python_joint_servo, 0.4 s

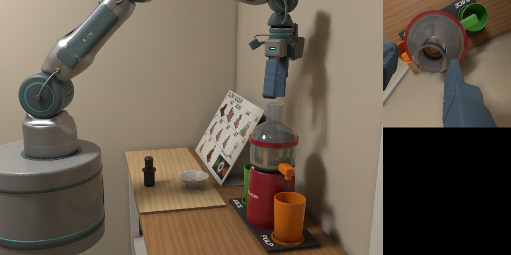R joints 34 37 66 0 77 27, 575 -361 379, 0 0 -100, 87 49 0, 58. Torso joints 326. Camera -261 -1336 610, 48 84 -25, 87 -50 0
arm.servo_j([0.585, 0.641, 1.150, 0.000, 1.346, 0.475])
arm.gripper.move(0.058)
torso.move(0.326)

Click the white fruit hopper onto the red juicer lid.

arm.servo_j([0.585, 0.643, 1.139, 0.000, 1.359, 0.474])
